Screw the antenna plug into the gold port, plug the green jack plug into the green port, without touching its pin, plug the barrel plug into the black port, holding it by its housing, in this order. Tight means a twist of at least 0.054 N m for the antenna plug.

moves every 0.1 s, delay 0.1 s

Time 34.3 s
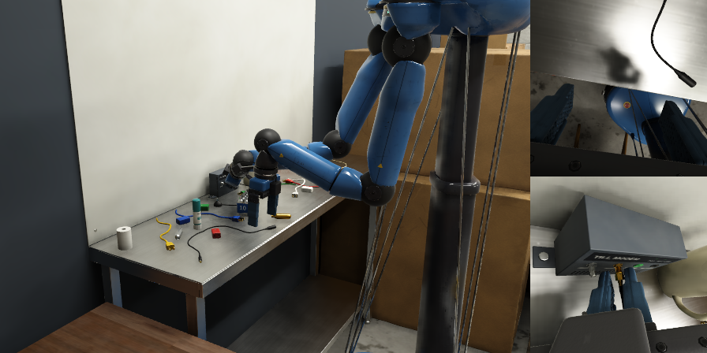C516 R469641704475555580537429560015e562594663 L499635592494600504552500585094e574601563

R501500501501500499500
hold
R500501499
R500501499497500501500
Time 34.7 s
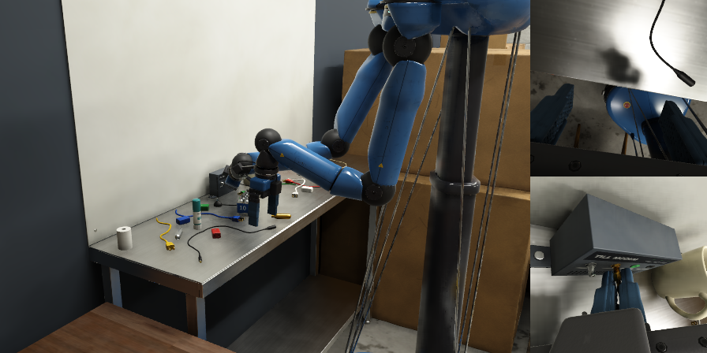C516 R469641704476553582536427558008e561593662 L500635592493600504552500585094e574601563

R499503499485500508500
R499504498471500517500
R498504497463500523500
R498504497459500525500
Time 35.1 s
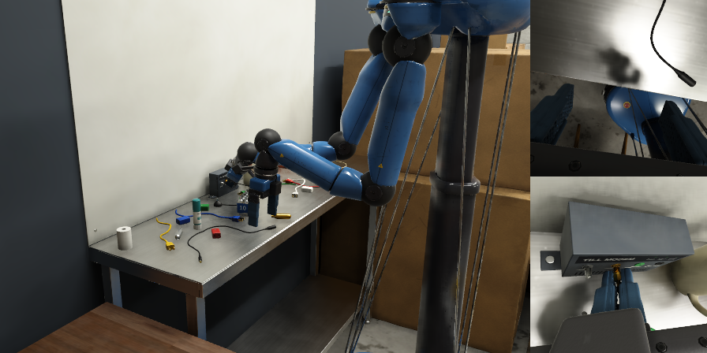C516 R469641703465570563547455576008e567596665 L500635592494600504552500585094e574601563

R498503496460501525500
R498502496462501524500
R498501496464501522500
R498501497466501520500
